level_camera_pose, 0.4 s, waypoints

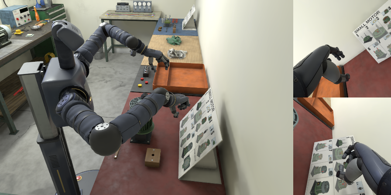R 153 631 854, 34 94 8, 49 -24 84, 10, tips 17 29 106, 18 64 108, 7 43 74, -10 41 66, -22 39 60. L 76 560 1191, 34 94 1, -93 34 16, 54, tips 15 -12 124, 24 -81 126, 6 -82 126, -10 -40 66, -21 -39 60. Base. Camera 873, -1 54 84, 100 1 0
R538658463534594508549476584010t500500500i500500500m500500500r500500500l500500500 L519640548534594501407534516054t500500500i500500500m500500500r500500500l500500500 B500500500

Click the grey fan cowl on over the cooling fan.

Rt500499501l500500499 L520640549534594501407534516054
